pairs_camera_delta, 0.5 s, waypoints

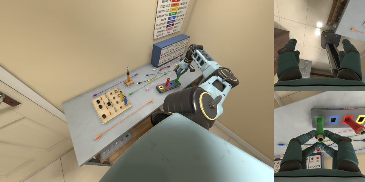R 353 -152 777, -9 51 86, -92 29 -27, 14, tips 19 -13 130, 19 17 131, -19 6 127, -19 -6 127. L -433 248 171, 0 65 76, 62 -60 51, 112, tips 19 66 131, 19 -66 131, -19 -66 131, -19 66 131. Base. Head -52 50. Camera 619, 0 -65 -76

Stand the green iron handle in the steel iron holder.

R: position x=+0 y=+13 z=+16 rotation rx=+0.1 ry=+0.0 rz=-0.1 grip=-13 thumb thumb_x=+0 thumb_y=-1 thumb_z=+0 index index_x=+0 index_y=+1 index_z=+0 middle middle_x=+0 middle_y=+1 middle_z=+0 ring ring_x=+0 ring_y=-1 ring_z=+0 | L: position x=+0 y=+1 z=-1 rotation rx=+0.1 ry=+0.0 rz=-0.1 | base forward=+0 left=+1 turn_left=+0.0 | head pan=+0.1 tilt=+0.0
